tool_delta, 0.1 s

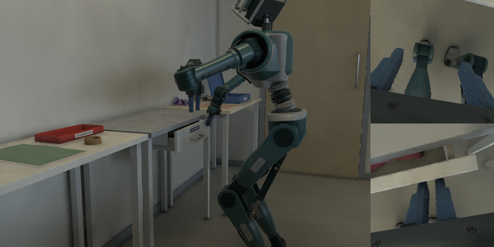R 139 321 2069, -33 93 14, 39 0 92, 11. L 45 182 1654, 0 100 1, 39 -1 92, 75. Base. Camera 1048, 0 15 99, 100 0 0

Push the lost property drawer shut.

R515500506500501500499 L500500500 B500500500
